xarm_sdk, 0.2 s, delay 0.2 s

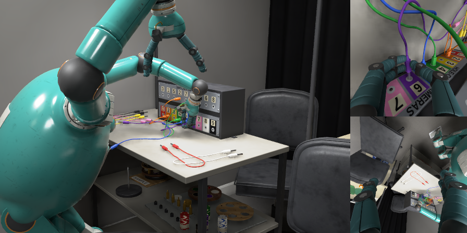R 280 -402 392, 25 25 -94, -83 55 -7, 126, tips 0 -75 146, 12 74 147, -12 74 147. L 568 319 46, -10 56 -82, -15 81 57, 6, tips 0 10 144, 12 -12 146, -12 -12 146. Base. Camera -17 -1315 490, 30 92 -23, 95 -31 0
right.set_servo_cartesian([280.0, -402.3, 392.3, -175.6, 19.9, -122.3])
right.set_gripper_position(850)
right.move_thumb(0.0, -74.9, 145.6)
right.move_index(11.5, 73.6, 146.7)
right.move_middle(-11.5, 73.6, 146.7)
left.set_servo_cartesian([568.2, 318.7, 45.6, 145.2, 0.4, -169.5])
left.set_gripper_position(38)
left.move_thumb(0.0, 10.5, 144.4)
left.move_index(11.5, -12.3, 145.8)
left.move_middle(-11.5, -12.2, 146.1)
base.move(0.0, 0.0, 0.0)

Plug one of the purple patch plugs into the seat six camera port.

right.set_servo_cartesian([280.0, -402.3, 392.3, -175.6, 19.8, -122.3])
left.set_servo_cartesian([572.0, 320.6, 45.6, 145.2, 0.4, -169.5])
left.set_gripper_position(0)
left.move_thumb(0.0, -18.0, 126.6)
left.move_index(11.5, 9.9, 134.3)
left.move_middle(-11.5, 12.2, 134.3)
base.move(0.1, 0.0, 0.0)
